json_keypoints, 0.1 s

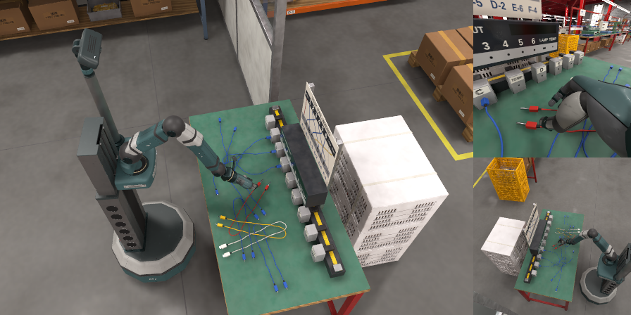R 673 -82 83, 50 40 -77, 62 -78 -1, 16, tips 15 25 125, 15 69 125, 7 44 74. Base. Camera 541 -1259 1874, 2 60 -80, 100 -7 -2
{"arm": {"points": [613.8, -130.0, 175.3, 662.0, -67.3, 83.2, 684.6, -95.9, 82.8], "thumb": [14.9, 24.8, 124.7], "index": [15.5, 68.7, 125.4], "middle": [6.6, 43.7, 74.4]}, "base": [0.0, 0.0, 0.000]}

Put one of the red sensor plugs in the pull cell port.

{"arm": {"points": [618.4, -125.3, 151.7, 666.7, -62.7, 59.5, 689.8, -91.3, 59.6], "thumb": [15.1, 24.7, 124.7], "index": [15.4, 69.3, 125.4], "middle": [6.6, 43.8, 73.7]}, "base": [-0.1, 0.0, 0.000]}
